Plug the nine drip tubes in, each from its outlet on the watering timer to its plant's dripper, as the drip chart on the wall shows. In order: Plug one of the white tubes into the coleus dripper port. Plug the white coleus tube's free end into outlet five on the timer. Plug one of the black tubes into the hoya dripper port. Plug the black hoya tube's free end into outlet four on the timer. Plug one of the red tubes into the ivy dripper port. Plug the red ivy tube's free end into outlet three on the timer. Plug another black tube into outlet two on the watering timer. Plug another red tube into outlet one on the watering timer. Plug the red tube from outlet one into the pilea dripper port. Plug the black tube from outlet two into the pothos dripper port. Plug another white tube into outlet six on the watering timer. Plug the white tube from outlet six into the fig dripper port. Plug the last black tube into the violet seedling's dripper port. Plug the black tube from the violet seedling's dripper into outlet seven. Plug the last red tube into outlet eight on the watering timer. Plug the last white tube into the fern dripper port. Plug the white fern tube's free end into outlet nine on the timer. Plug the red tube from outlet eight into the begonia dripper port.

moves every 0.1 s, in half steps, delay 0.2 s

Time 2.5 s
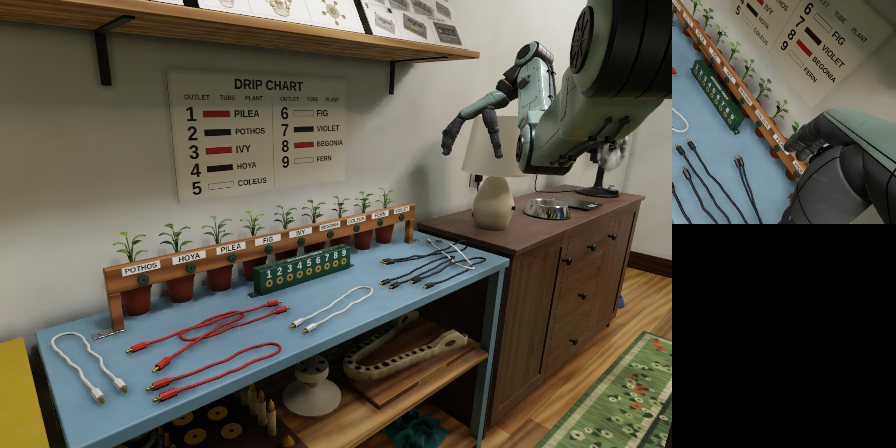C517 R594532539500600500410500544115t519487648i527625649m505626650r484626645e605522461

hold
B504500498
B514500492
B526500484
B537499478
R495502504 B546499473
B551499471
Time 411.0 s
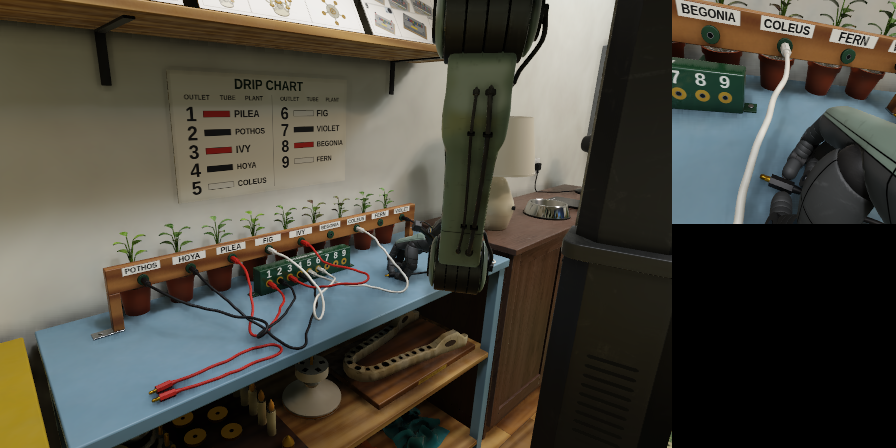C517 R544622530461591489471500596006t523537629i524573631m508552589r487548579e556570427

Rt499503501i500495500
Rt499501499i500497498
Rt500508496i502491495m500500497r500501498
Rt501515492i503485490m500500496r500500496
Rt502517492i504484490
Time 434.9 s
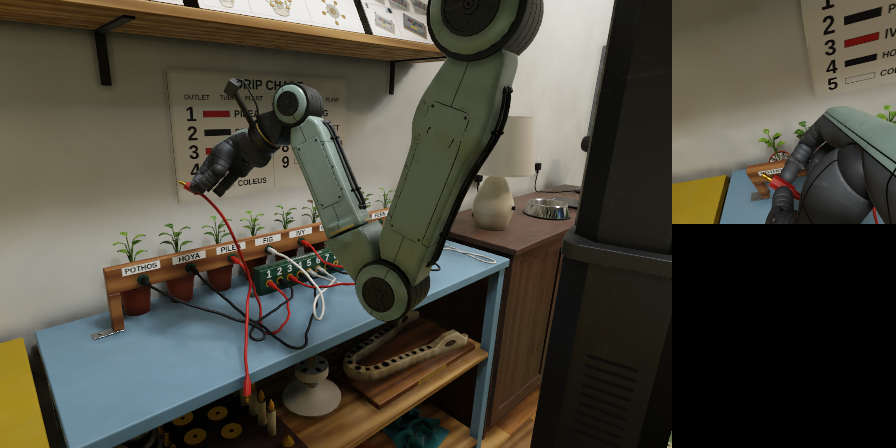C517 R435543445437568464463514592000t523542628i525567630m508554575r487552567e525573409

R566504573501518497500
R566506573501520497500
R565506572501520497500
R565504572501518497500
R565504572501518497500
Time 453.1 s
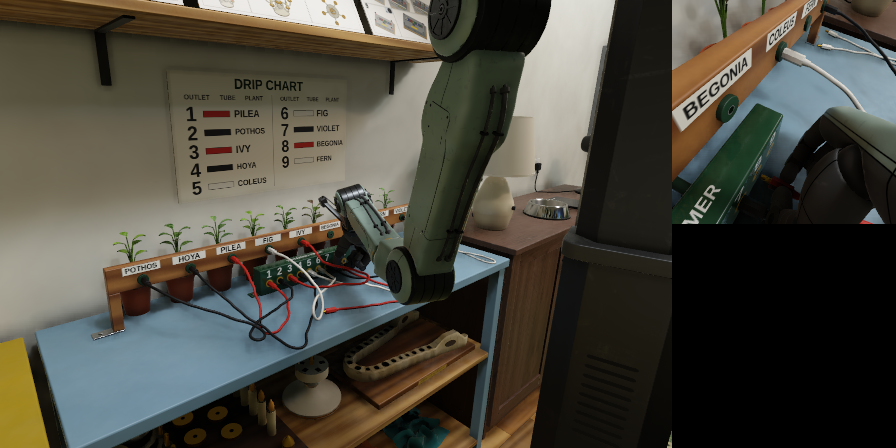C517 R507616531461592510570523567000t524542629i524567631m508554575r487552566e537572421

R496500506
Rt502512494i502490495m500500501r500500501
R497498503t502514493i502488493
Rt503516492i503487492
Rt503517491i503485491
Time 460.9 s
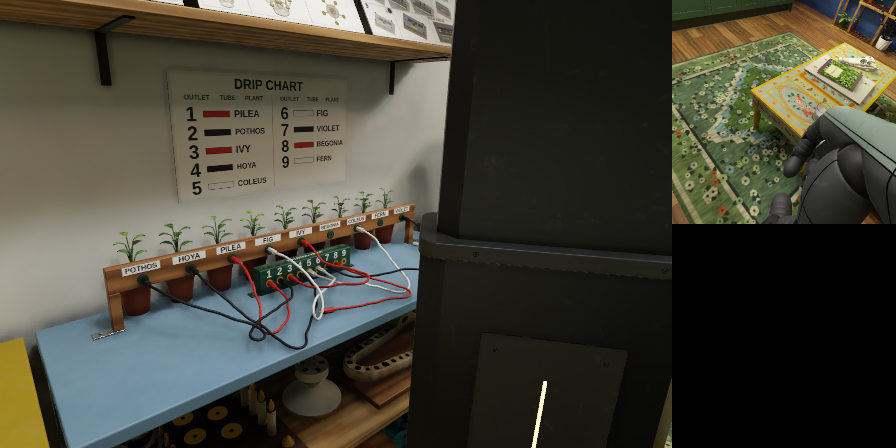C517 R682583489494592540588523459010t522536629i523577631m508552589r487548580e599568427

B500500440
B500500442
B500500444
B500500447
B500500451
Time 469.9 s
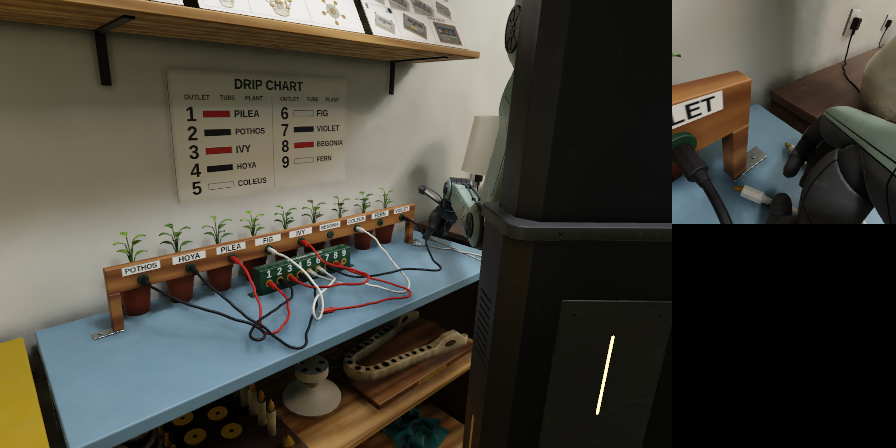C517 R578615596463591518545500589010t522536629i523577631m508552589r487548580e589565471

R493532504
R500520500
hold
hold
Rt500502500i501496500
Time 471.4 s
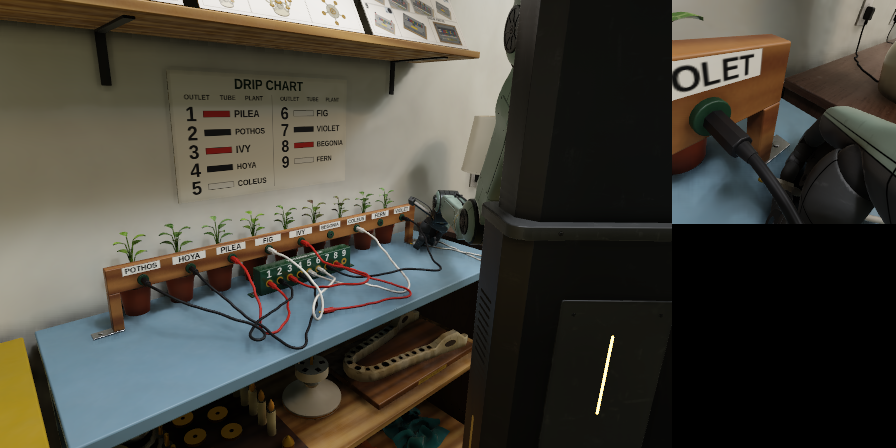C517 R574622598463591519546500589001t523540628i524568630m508552589r487548579e588564473

Rt501512495i502489494m500500496r500500497
Rt501508497i501493497m500500496r500500497
Rm500500496r500501497
Rm500500496r500501497
R504496501m500500496r500501497
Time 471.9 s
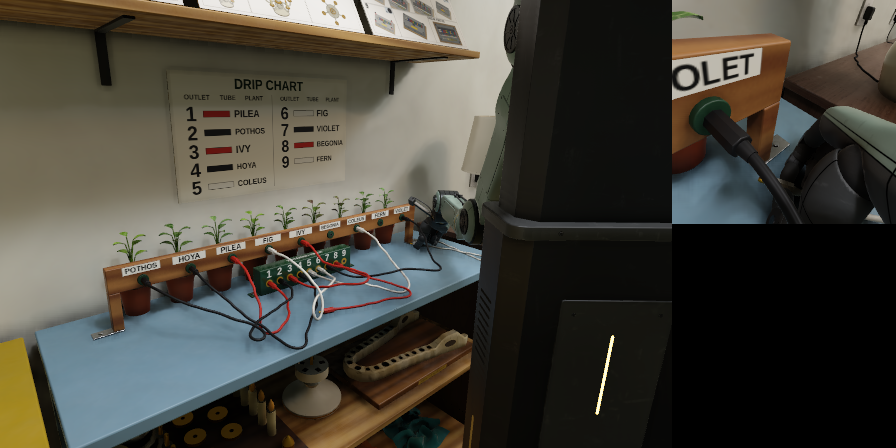C517 R574622598463591519546500589000t523541628i525567630m508553582r487548573e588564472

R504480499
R513466489500506500500m500501497r500501497
R531462471500518500500
R547466456501526502500t501509496i502492496r500501498
R556472444501532502500t501511495i502490494r500502499
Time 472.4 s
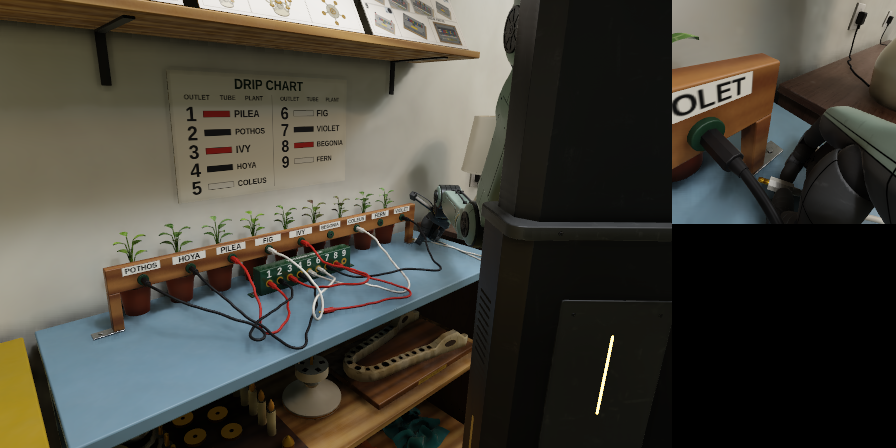C517 R577616595465591521551500586001t522541628i525567630m508553576r487550568e588566468

R561478441501536502500t502513494i503488493
R563478440501536502500t502515493i502486492
R559474437501536502500t502516492i502485491
R553468430501536502500t503518490i499484490
R537460425498532501500t505519490i497486491
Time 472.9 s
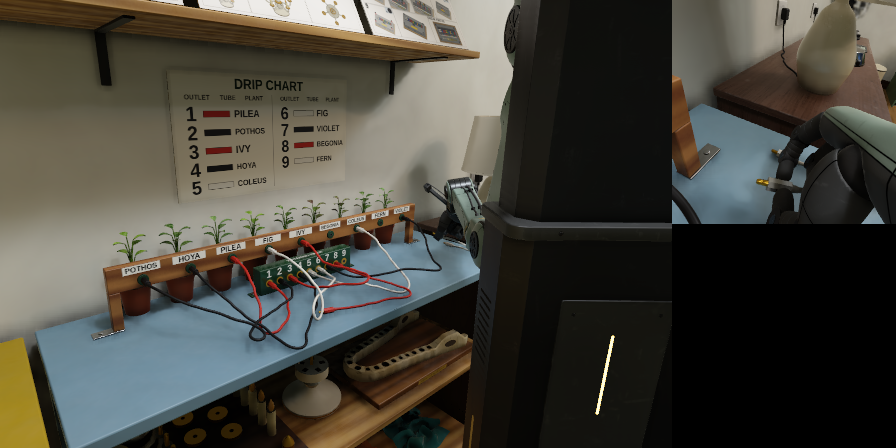C517 R592608580471590532574500567000t522541628i531565630m508554576r487552567e589571455

R513450422498524501500
R482442430498514501500t505518490
R453442444497500499500
R432448457497492499500
R419456469496488499500
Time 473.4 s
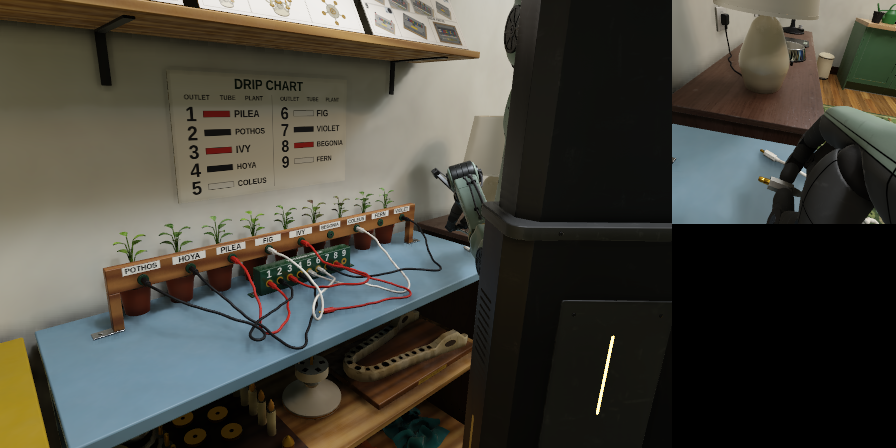C517 R592592559478590538587500550000t522541628i525566630m508554576r487552567e587575439

R408468488496488499500
R403484506493490498500
R402500523493492498500
R405516539493494498500
R414528545493496498500
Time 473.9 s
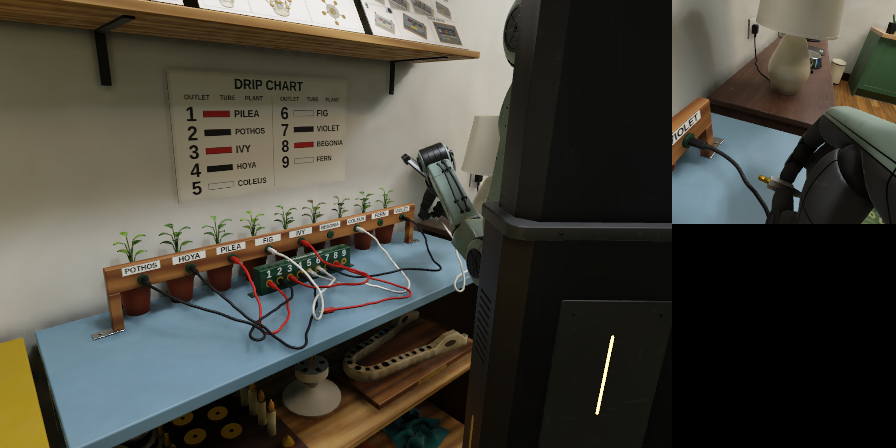C517 R567585557478592533582499557000t523541628i525566630m508554576r487552567e582574443

R428536544
R445542539497498499500
R466544530
R483534520
R494518508
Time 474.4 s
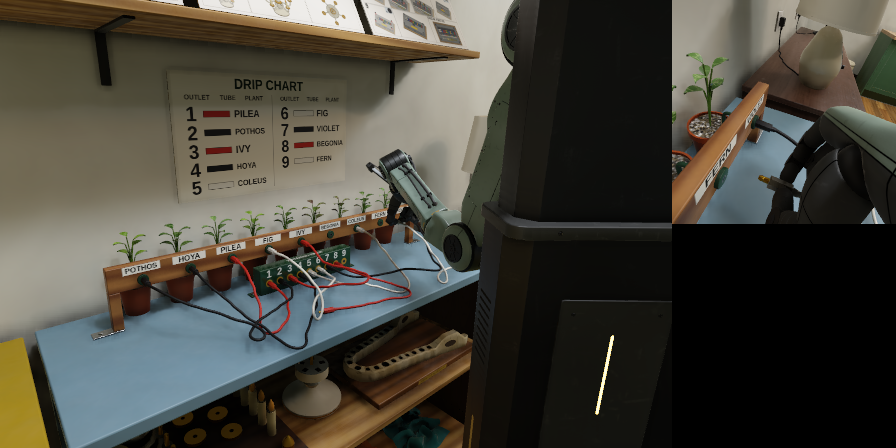C517 R549595567480593529581500558000t523541628i525566630m508554576r487552567e574571454

hold
Rt503515493i503488494m500501499
Rt502511495i501492496m500501498r500500499
R498502507497498499500t502508496i500494497m500501499
R489504518493496498500i498493496
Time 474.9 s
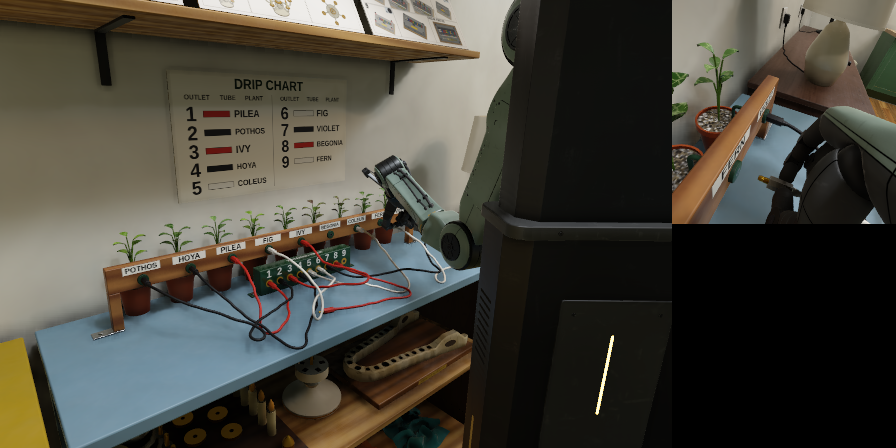C517 R548597568479593529581500559000t523541628i528566631m508554575r487552567e574570455

R484504522492498496500i501493496m500500501
R487502519
R492502513497498499500r500500501
R495502510
R498502507
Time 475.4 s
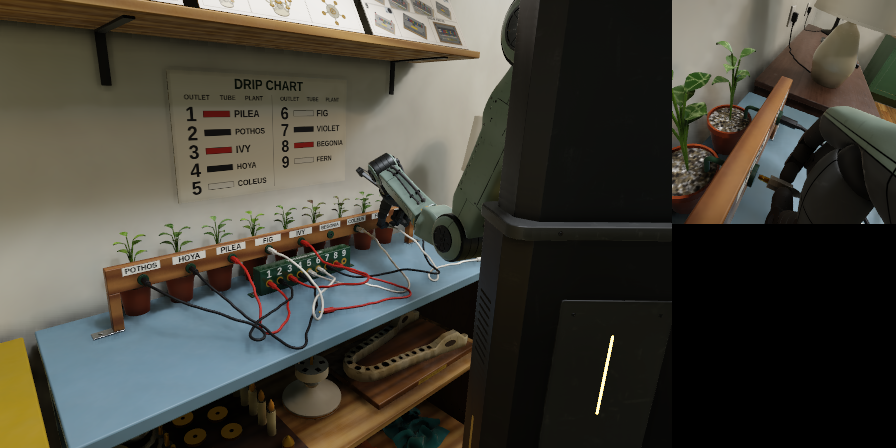C517 R544597573481595525580500560001t523541628i525567631m508555575r487552567e571568461

hold
Rt502510495i502491495
Rt502512494i502490494
R501500504t502514493i502488493
R502502506t503517492i503486491
R502504508t503518491i503484490
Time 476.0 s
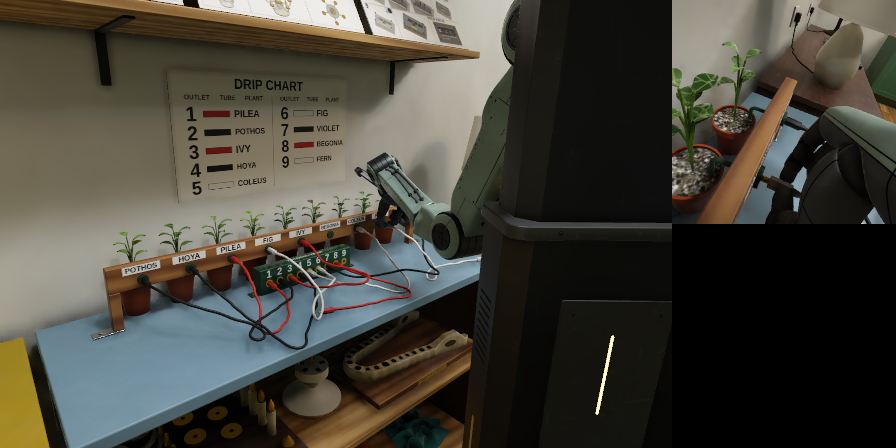C517 R543598573481595524580500561000t523541628i525567631m508555575r487552567e570567462

R503504510
R499504511
R495502510i502484490
R491502511
R487500513
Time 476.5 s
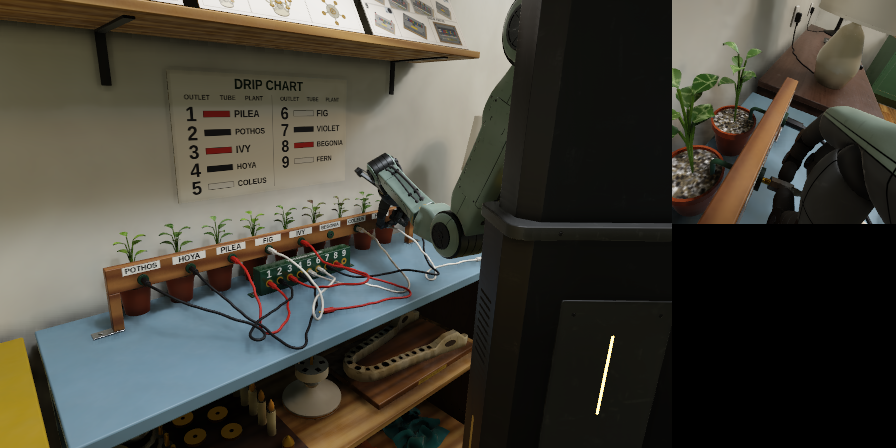C517 R544598574481595524580500561000t522541628i526567631m508555575r487552567e570567462

R488500514
R490502514
hold
Rt507518491
hold
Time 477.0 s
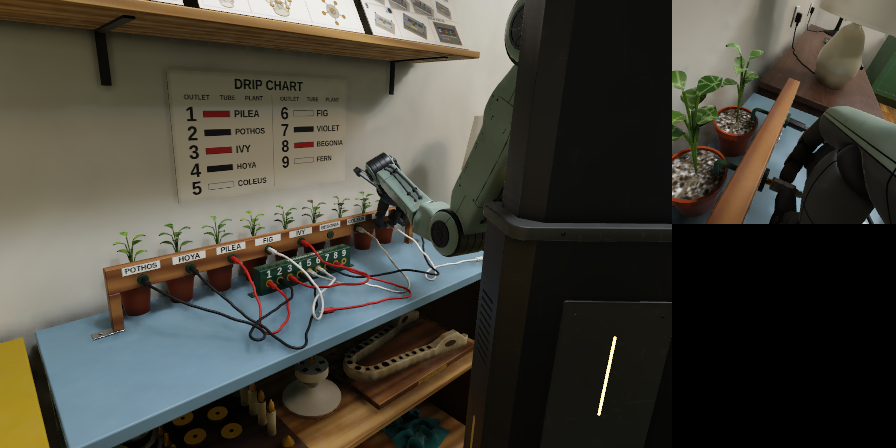C517 R543598575481595525580501560000t520542628i525567631m508555575r487552567e569566463

hold
R487500513
R487498513
R485498513
R485498513
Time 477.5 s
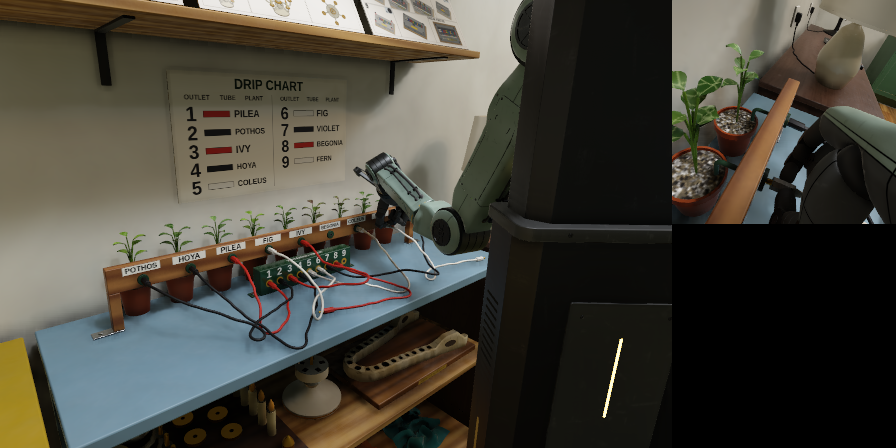C517 R543597574481595524580501560000t520542628i525567631m508555575r487552567e569566464

hold
R489500510
hold
hold
hold
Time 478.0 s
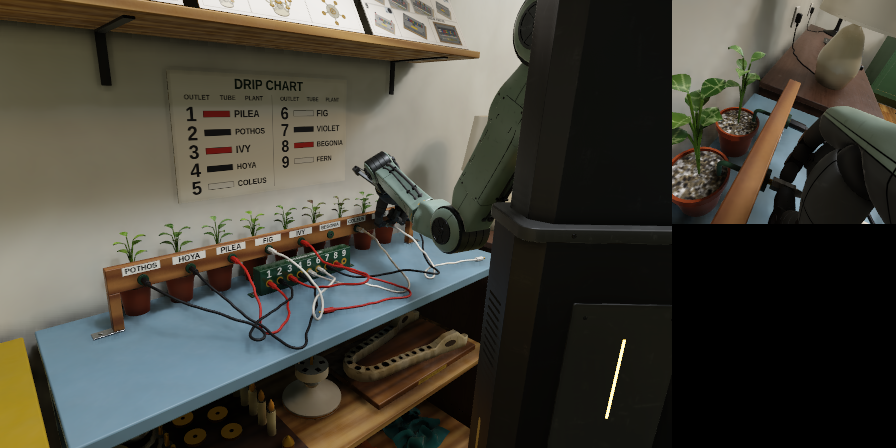C517 R542597575481595524580501560000t521542628i525567631m508555575r487552567e568565465

hold
hold
hold
R494500508
R499500504
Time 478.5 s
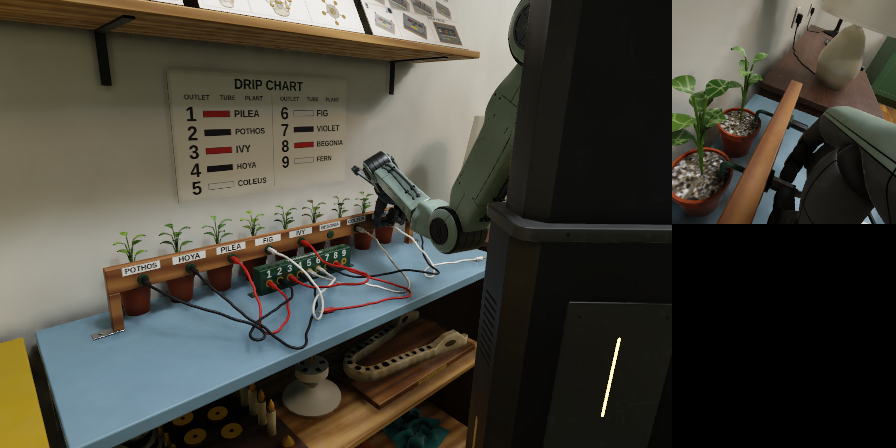C517 R541597575481595524580501560000t522542628i525567631m508555575r487552567e568565465

R502500499
R507500496
R510500493
hold
hold
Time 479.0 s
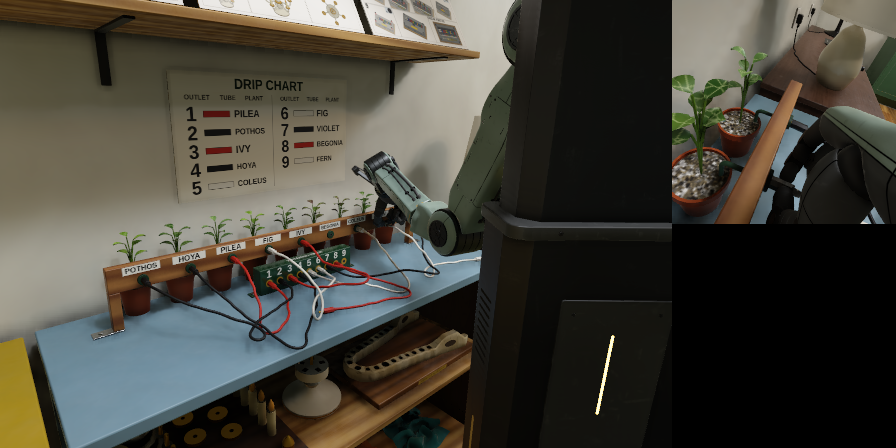C517 R542597575481595524580500561000t523542628i525567631m508555575r487552567e569567463

hold
hold
R508500498t503514493i502488493
R506500498t501505498i500495498
R504500499t500499500i500501500
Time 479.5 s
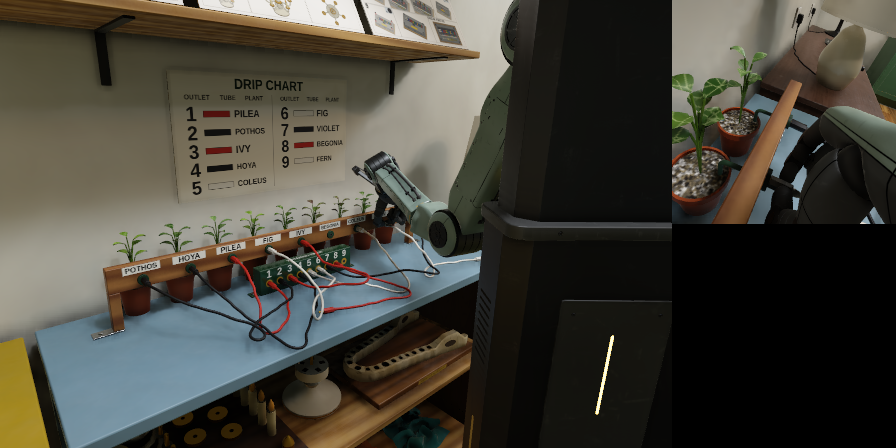C517 R542597575481595524579501561000t524542628i525567631m508555575r487552567e569566463

hold
Rt500499500
Ri500501500
R503500501t500497499i500503499
R504492499t500493501i499509499m500499504r500498503
R507474496t499493500i498509499m500499507r500497507
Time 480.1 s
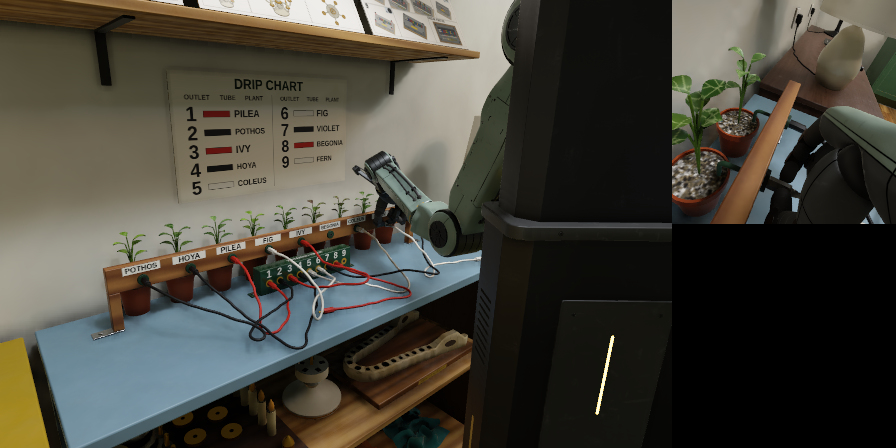C517 R542597575481595524580500561003t524540629i525569631m508555575r487552567e569566463

R515460489500502500500t499497500i499506500m500500507r500497508
R538462469500508500500t499501499m500500507r500498508
R564474450500514500500t499502500m500500506r500499506
R577484439501516502500i500499500m500499506
R580488436501518502500
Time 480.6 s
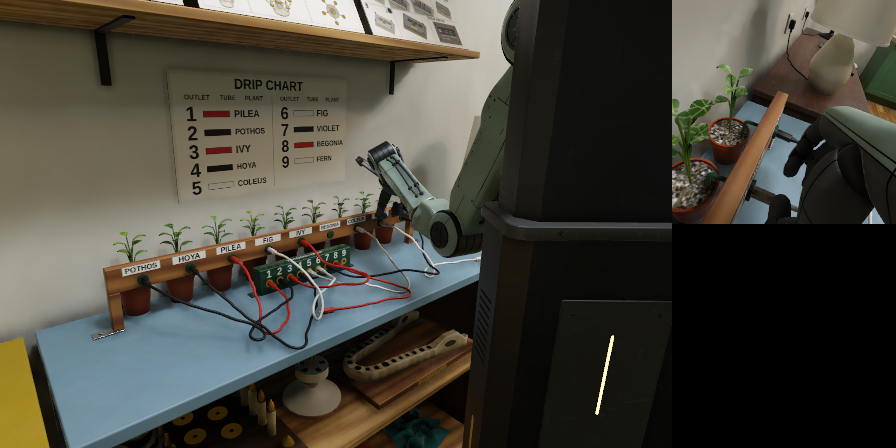C517 R548588570482595526582500557012t523535628i524578630m508554584r487548577e572568460

R583492440500522500500
R585494443500524500500
R587496449500530500500
R588498453500534500500
R584500460502536499500
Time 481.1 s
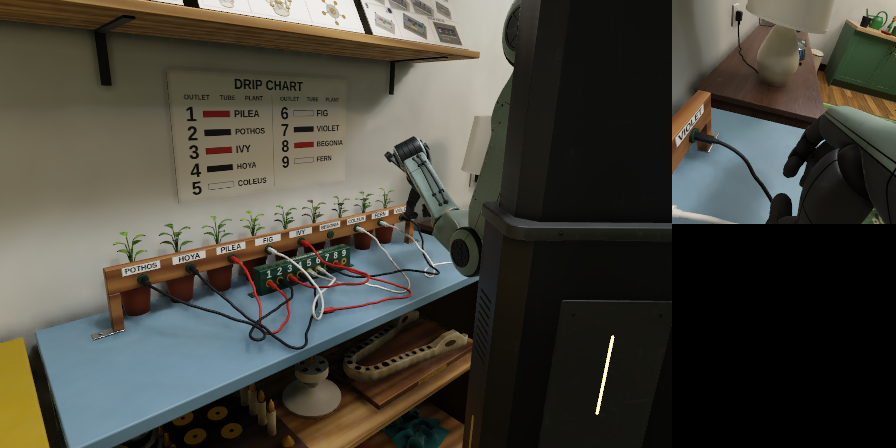C517 R567584554485594530591500542010t522535629i524577630m508553589r487548579e579573449

R578500469502536499500
R574502474500536500500
R571504479500538500500
R568506482502538499500
R565508485502536499500
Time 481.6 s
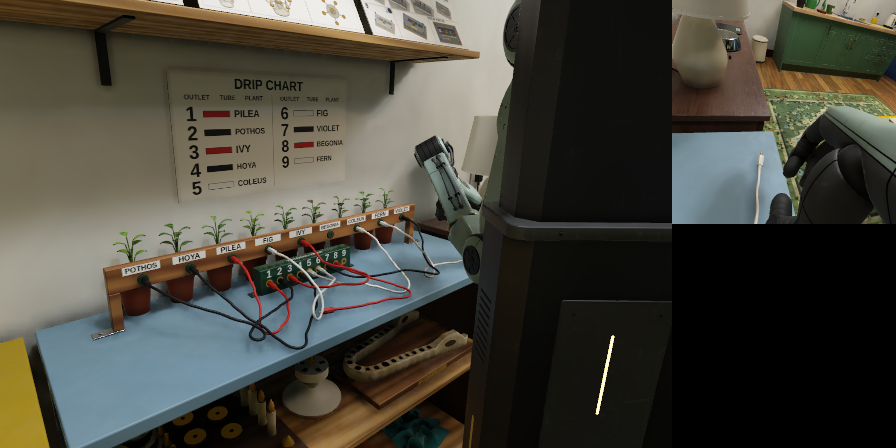C517 R589583544495593535599501511010t522535629i524577630m508553589r487548579e583574444

R560510491501536497500
R557514494501536497500
R549522501502536499500
R542530512502536499500
R524546530501534497500
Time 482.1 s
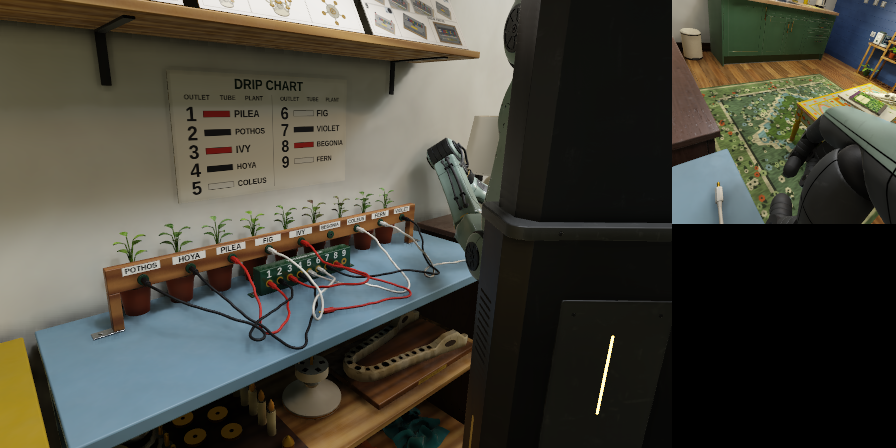C517 R608586540510592537596501473010t522535629i524577630m508553589r487548579e585573448

R506560546501532497500
R492568555501526497500
R486572555500520500500
R492568540500512500500
R500558521501506502500
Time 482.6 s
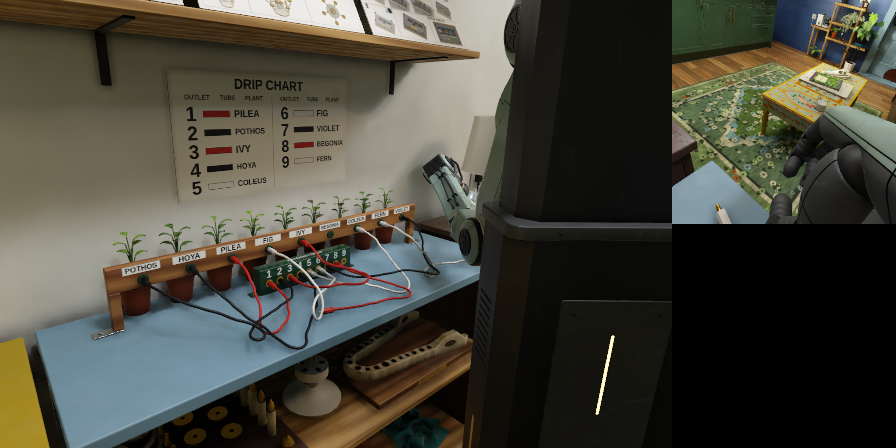C517 R611600551522592534584500446010t522535629i524577630m508553589r487548579e583568463

R502534508
R503512501
hold
hold
R507508508500508500500
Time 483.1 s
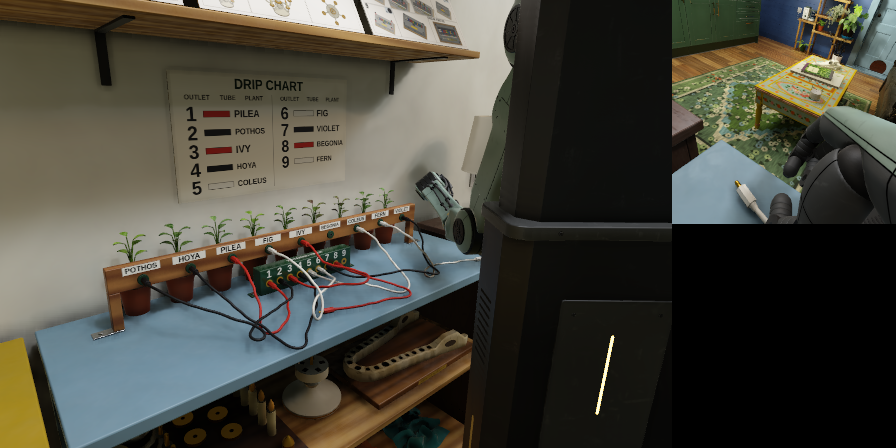C517 R611610555523592533581500442010t522535629i524577630m508553589r487548579e583567466

R509514516500518500500
R511520522500524500500
R514524525500528500500
R515524527500530500500
R512524525500528500500
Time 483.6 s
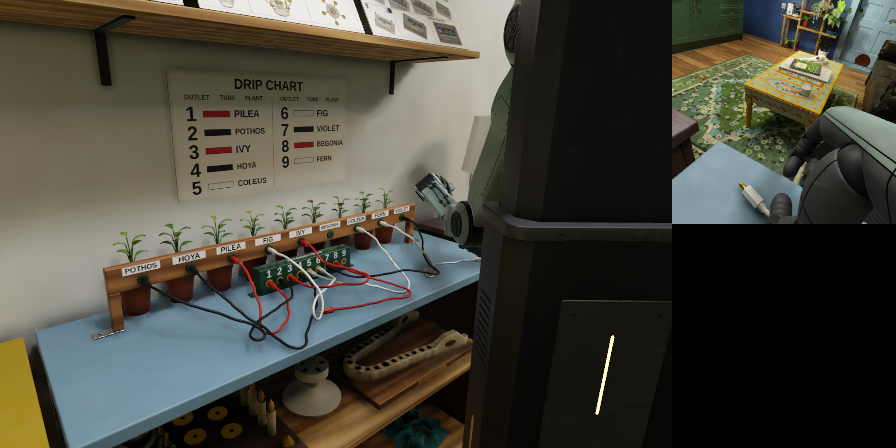C517 R613613559528591529572500431010t522535629i524577630m508553589r487548579e583561476

R512526519500522500500
R511530513500516500500
R507528508501510502500
R505524503
R504516499
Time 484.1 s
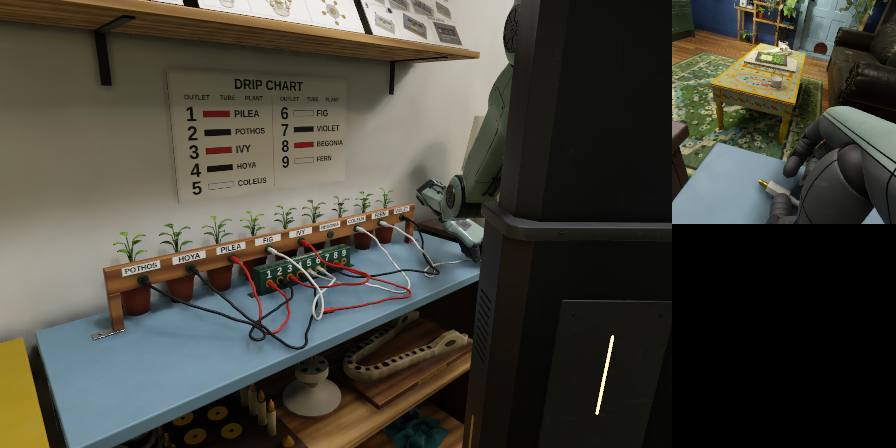C517 R616620564535591523555500417010t522535629i524577630m508553589r487548579e584551491

hold
R502506499
hold
hold
hold
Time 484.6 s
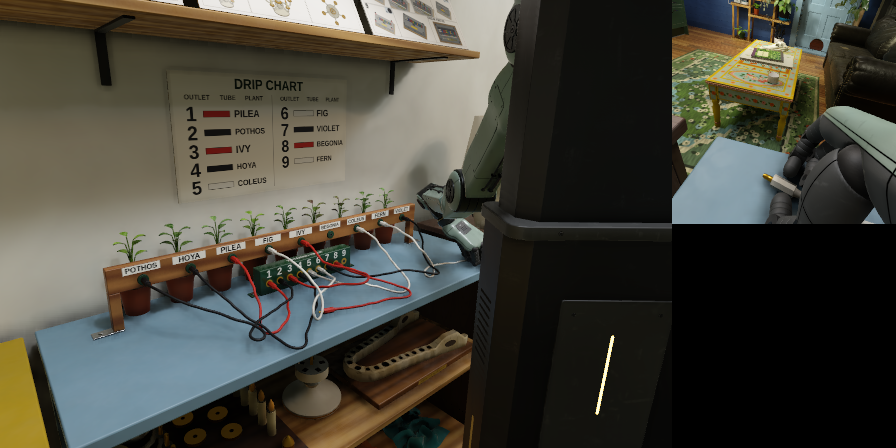C517 R616622564534591523555501416010t523536628i524577630m508553589r487548579e584550491

hold
Rt499503500i500496500
hold
Ri500495500
Rt500503500i501495500
hold
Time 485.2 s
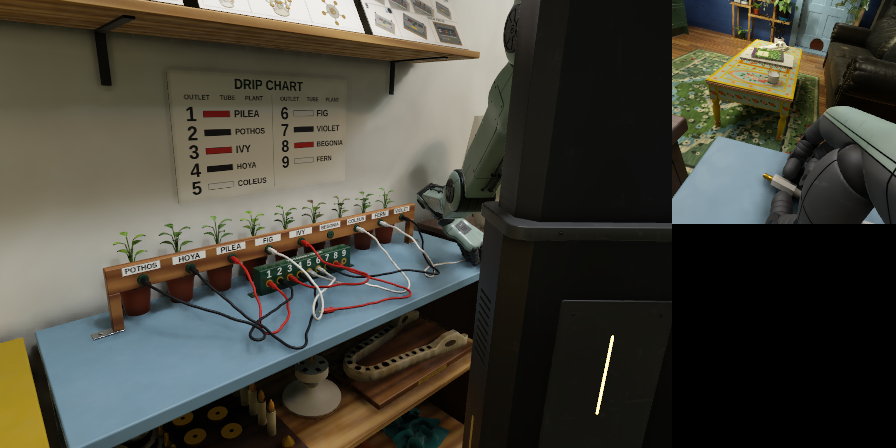C517 R616622564534591523555501416006t522538628i524573630m508553589r487548579e584550491

Ri501495500
Rt500499500i500499500
Rt500507497i501492496m500500498r500501498
Rt501515493i502486492m500500496r500500496
Rt502519491i504483490
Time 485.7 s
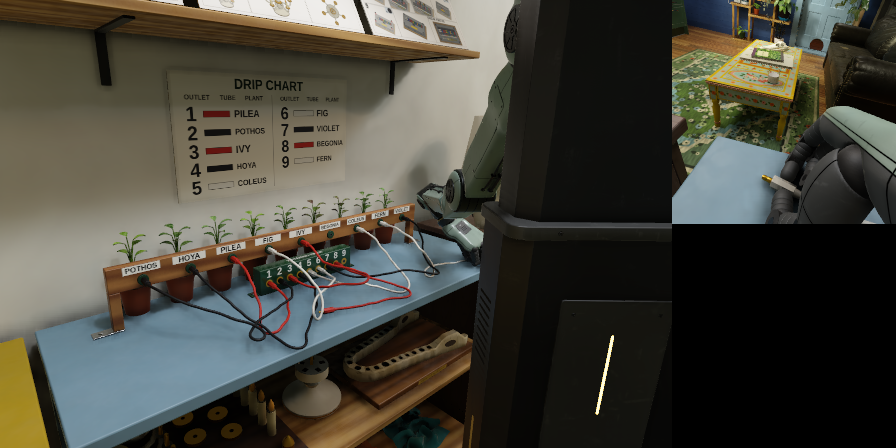C517 R616622564534591523555501416003t523539628i525569630m508553589r487548579e584550491

Rm500500496r500500497
Ri503484491m500500496r500500497
Rr500500497
Rm500500496r500500497
Rm500500496r500501497
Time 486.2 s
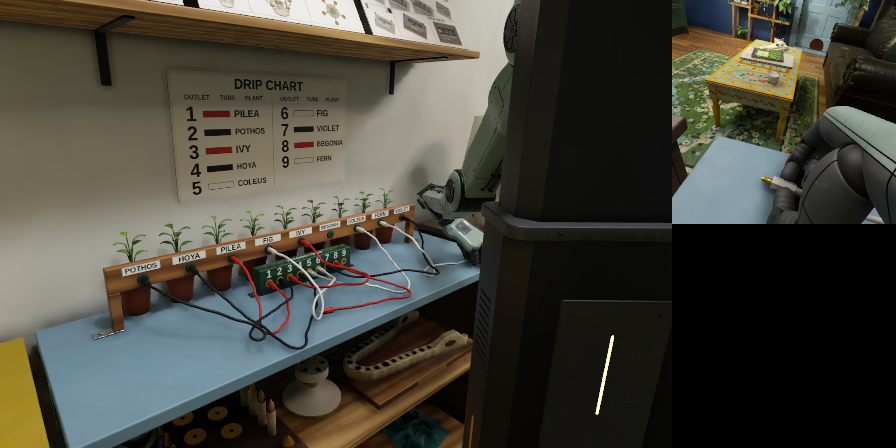C517 R616622564534591523555501416000t522541627i526567630m508553582r487548573e584550491

hold
R502492499m500500497r500501497
R502474499500498500500
R496462499500492500500t502514493i501486492m500501497r500501497
R489456493500484500500t502510496i500490495
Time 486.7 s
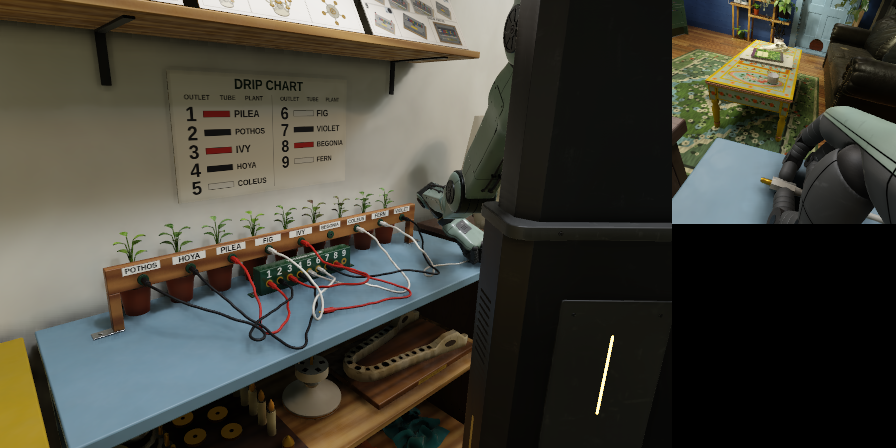C517 R616620564534591523555501417000t522541628i526567630m508553577r487550569e584552490

R484454488500478500500t502512495i500489494r500502499
R479454488501474502500t503514493i501487492
R479454486503470501500t503516492i503485491
R476450483503466501500t503518491i503484490
R474448483501464502500
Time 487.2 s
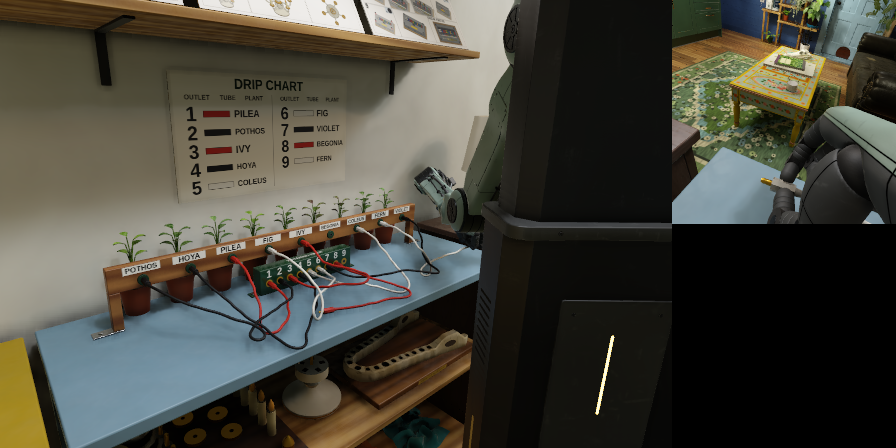C517 R611606561527591531572502431000t522541628i525567630m508554575r487552567e582561477

R471448482501464502500t503519491i503482490
R469452483501464502500i502482489
R467458481501464502500
R462460479501464502500
R457464478501464502500
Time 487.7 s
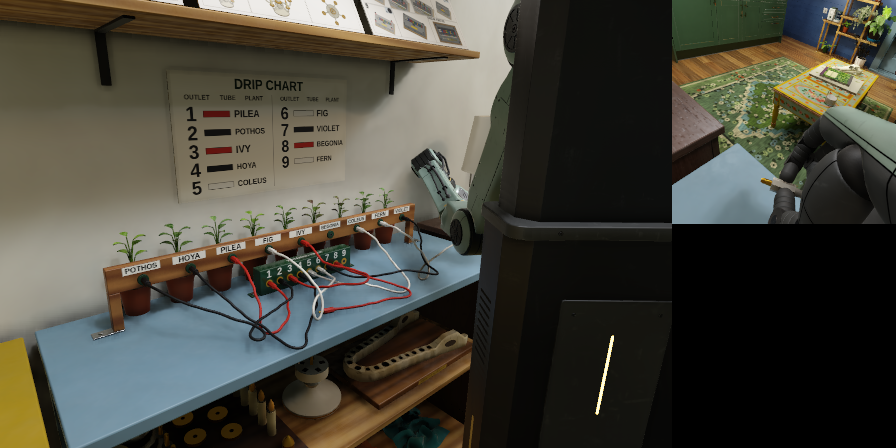C517 R602593557514592538590504456000t521542628i525566631m508554575r487552568e581567465

R455470477499464504500
R452474474499464504500
R449478472499464503500
R444484470499464503500
R442488468499464504500
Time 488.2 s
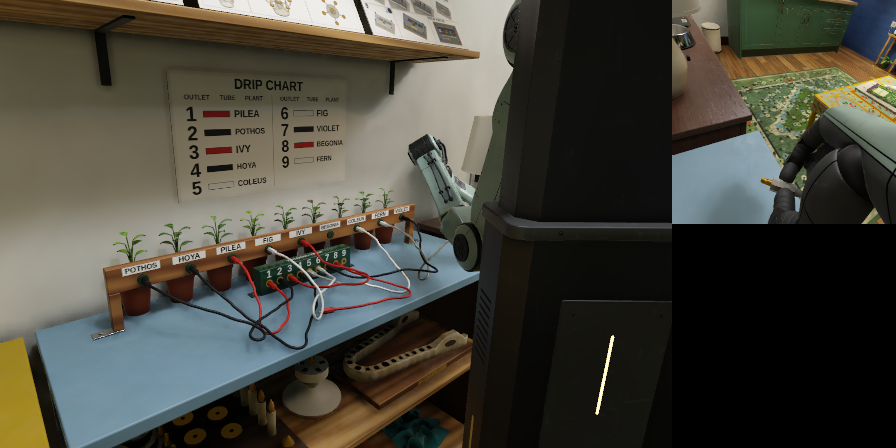C517 R587583549497592540599507493000t521542628i525566631m508554575r487552568e580572452

R439490467499464504500
R435492468499464504500
R431498468499462504500
R426502467497464503500
R418508468497464503500
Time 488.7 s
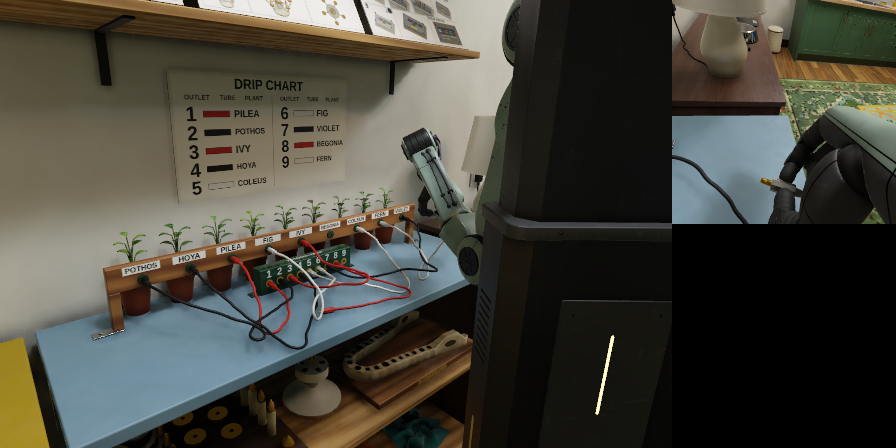C517 R567579539481592535596509527000t521542628i525566631m508554575r487552568e580574441

R412514469497466505500
R412524474496470506500
R409532479496474506500
R409542485496480506500
R410548489496484506500
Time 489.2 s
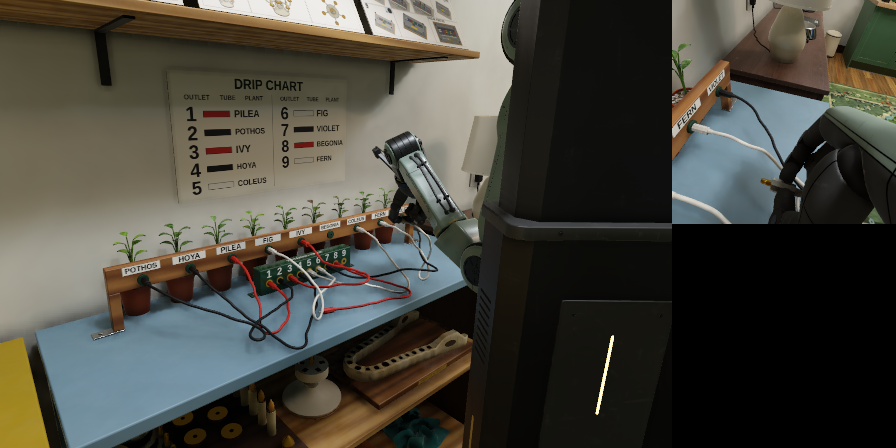C517 R545583531470592526584512552000t521542628i525566631m508554575r487552568e580575436

R413552492494488508500
R419556497492492509500
R442566508492498509500
R464574520492504509500
R480572521494504506500
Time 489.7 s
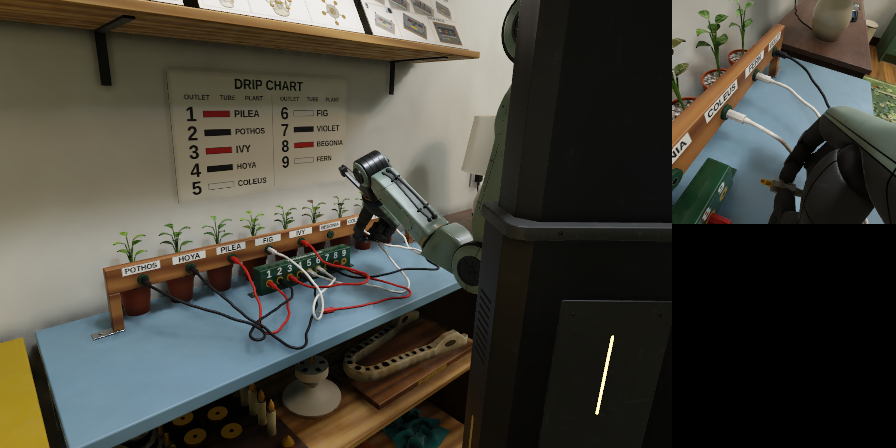C517 R519599529463591517577520561000t521542628i525566631m508554575r487552568e575575437

R490568520
R493560517
R494550513
R499530509
hold
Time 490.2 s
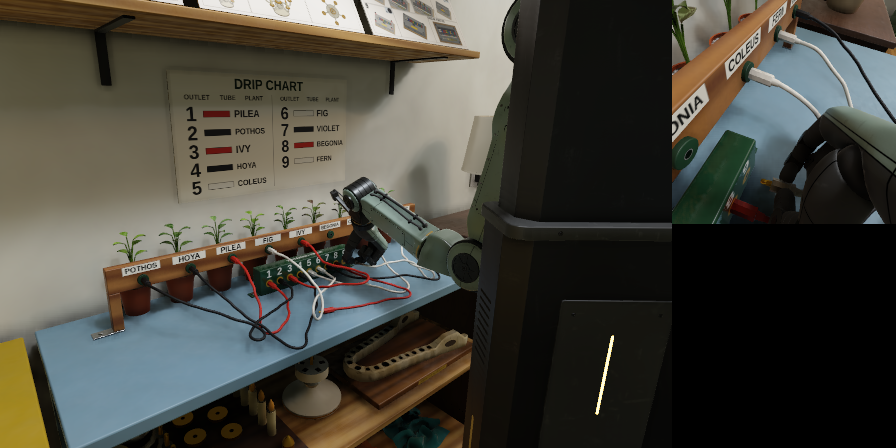C517 R514616533461591514577524559000t521542628i525566631m508554575r487552568e574574439

hold
Rt504516492i503485491r500500499
Rt503512495i502488494
Rt503510496i502490495
hold
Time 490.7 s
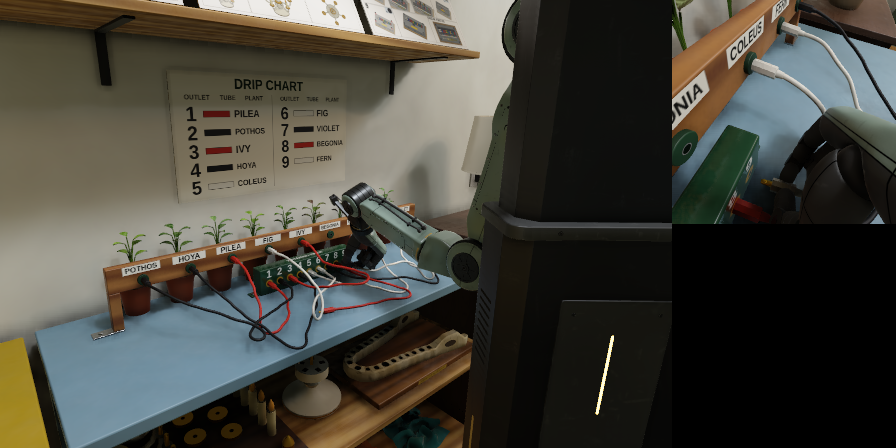C517 R514617534461591515577524559000t520541628i525566631m508554575r487552567e574574439

hold
hold
hold
Rr500500501
hold
hold
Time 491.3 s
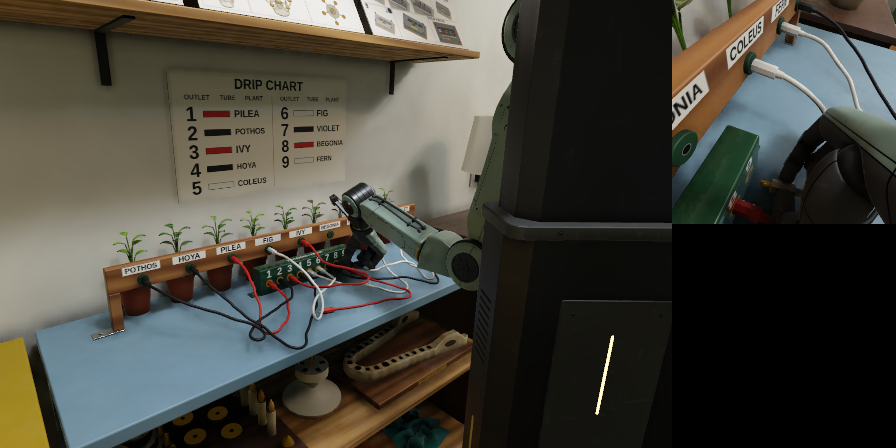C517 R514617534461591515577524559000t520541629i525566631m508554575r487552567e574574439

hold
hold
Rt503512495i502489494
Rt503511495
Rt503510496i501490495
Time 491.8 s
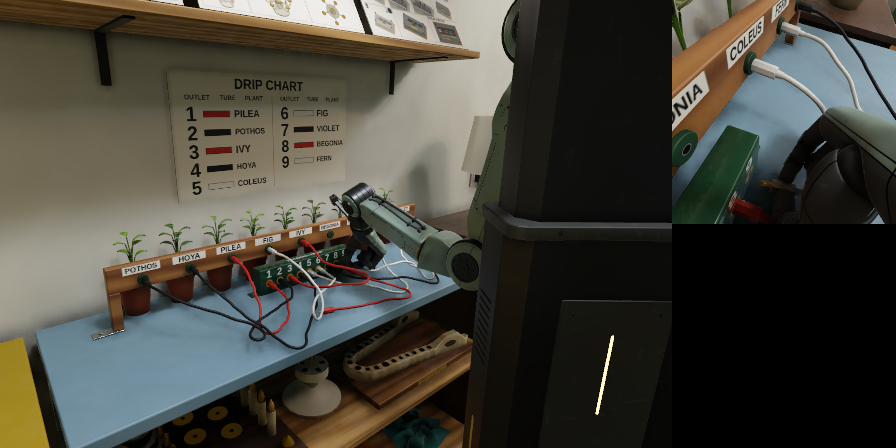C517 R514617534461591515577524559000t520541629i525566631m508554575r487552567e574574439

hold
hold
hold
hold
Rt503512495i502489494
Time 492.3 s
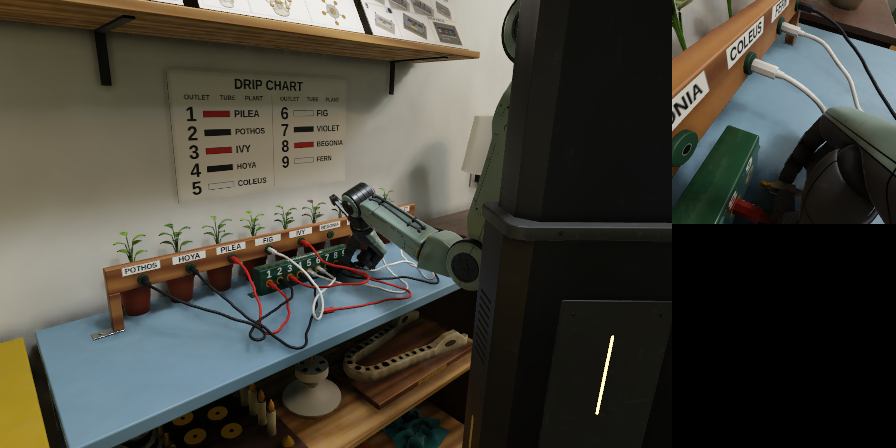C517 R514617534461591515577524559000t520541629i525566631m508554575r487552567e574574439

Rt503511495i502490494
hold
Rt503512495i502489494
Rt503511495i502490494
hold
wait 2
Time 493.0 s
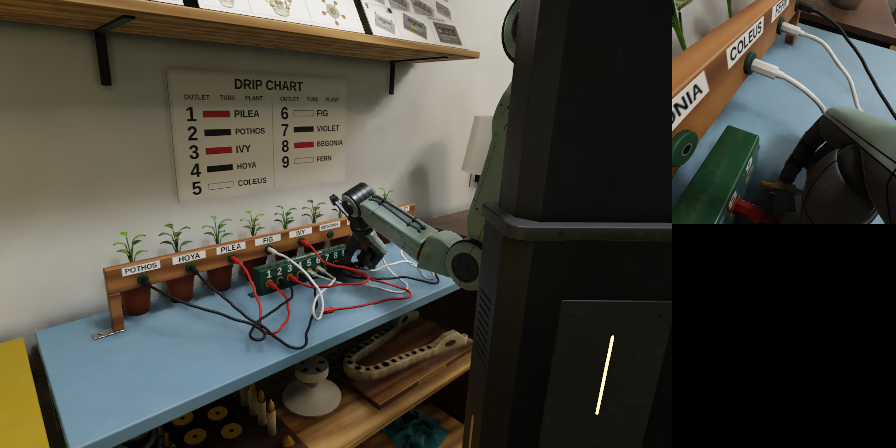C517 R514617534461591515577524559000t520541629i525566631m508554575r487552567e574574439

hold
hold
Rt503513494i502488493
Rt503512495i502489494
Rt503511495i502490494
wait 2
